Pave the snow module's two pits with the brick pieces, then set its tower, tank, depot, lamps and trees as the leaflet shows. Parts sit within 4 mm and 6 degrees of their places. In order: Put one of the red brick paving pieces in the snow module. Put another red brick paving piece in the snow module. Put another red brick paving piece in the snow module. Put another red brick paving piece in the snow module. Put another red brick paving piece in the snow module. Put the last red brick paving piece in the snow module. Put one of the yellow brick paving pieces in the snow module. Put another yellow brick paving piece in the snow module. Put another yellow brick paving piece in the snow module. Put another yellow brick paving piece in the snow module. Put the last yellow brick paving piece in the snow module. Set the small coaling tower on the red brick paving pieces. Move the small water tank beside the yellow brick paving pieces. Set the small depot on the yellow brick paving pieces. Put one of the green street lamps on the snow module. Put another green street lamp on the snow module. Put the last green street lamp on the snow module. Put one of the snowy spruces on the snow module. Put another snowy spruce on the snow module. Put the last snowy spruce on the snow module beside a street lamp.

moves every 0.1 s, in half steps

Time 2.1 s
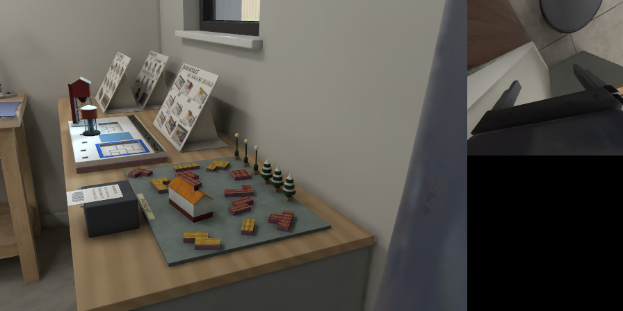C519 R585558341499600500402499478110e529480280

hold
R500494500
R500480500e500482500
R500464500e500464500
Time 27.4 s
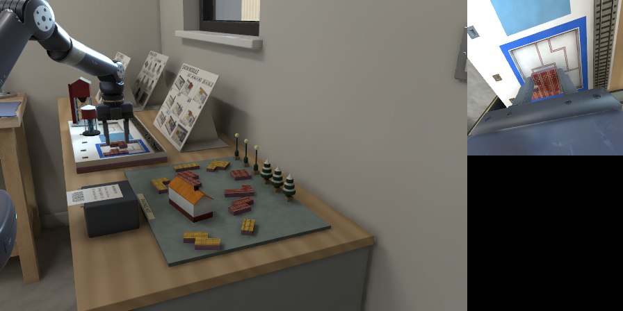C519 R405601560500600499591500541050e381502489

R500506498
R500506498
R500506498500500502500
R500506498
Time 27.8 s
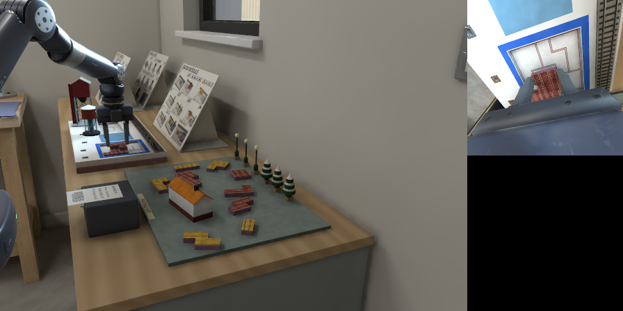C519 R405603560500600499591500541050e381503489

R500506498
R500506498
R499506496
R499506496
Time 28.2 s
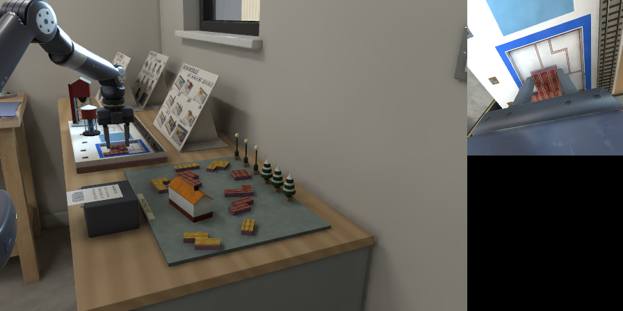C519 R405605560500600499591501541050e382503490

hold
hold
hold
R500498498500500500510
R500498498500500500509
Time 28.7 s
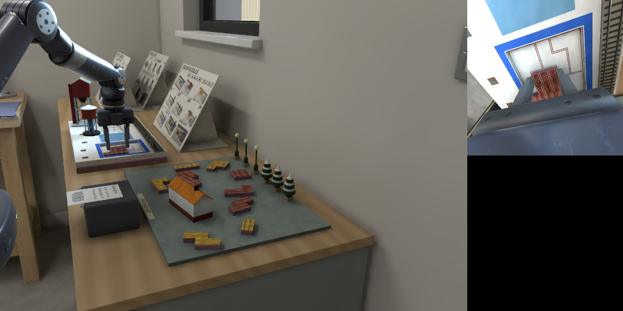C519 R405605560500600499591501541050e382504490

hold
hold
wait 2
R500484498
R507468493500500500506
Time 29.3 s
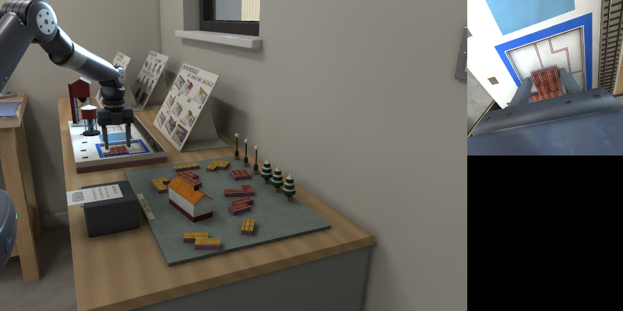C519 R405604560499600499591501541059e382503490

R528458476500498500500
R551458458500494500500
R572464441500492500500
R587474433500490500500
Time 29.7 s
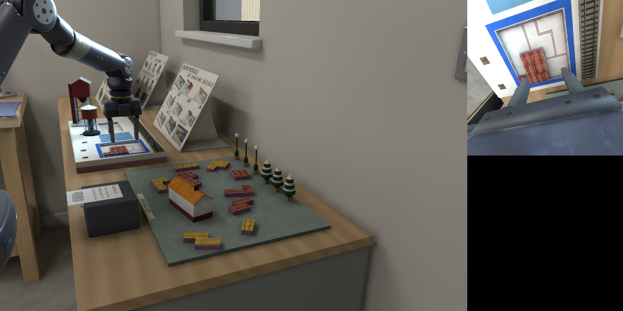C519 R413597554500600499590501544065e386497483

R591484430500488500500
R592490430500488498500
R592494430500488498500
R591500430500488500500
